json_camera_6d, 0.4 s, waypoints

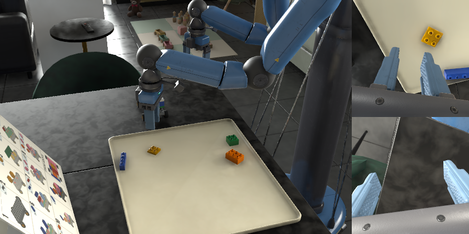R 82 -223 1668, 0 84 54, 70 38 -60, 94. L -74 15 1293, 1 84 54, -27 52 -81, 34. Base. Camera 1542, -1 -85 -53
{"right": {"position": [0.082, -0.223, 1.668], "rotation": [0.713, -0.374, 0.593, 0.701, 0.384, -0.601], "gripper": 0.094}, "left": {"position": [-0.074, 0.015, 1.293], "rotation": [0.962, 0.138, -0.236, -0.273, 0.520, -0.809], "gripper": 0.034}, "base": [0.000, 0.000, 0.000]}

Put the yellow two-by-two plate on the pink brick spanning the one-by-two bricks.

{"right": {"position": [0.082, -0.223, 1.668], "rotation": [0.713, -0.374, 0.593, 0.701, 0.384, -0.601], "gripper": 0.094}, "left": {"position": [-0.069, 0.063, 1.274], "rotation": [0.861, 0.264, -0.434, -0.508, 0.464, -0.726], "gripper": 0.034}, "base": [0.000, 0.000, 0.000]}
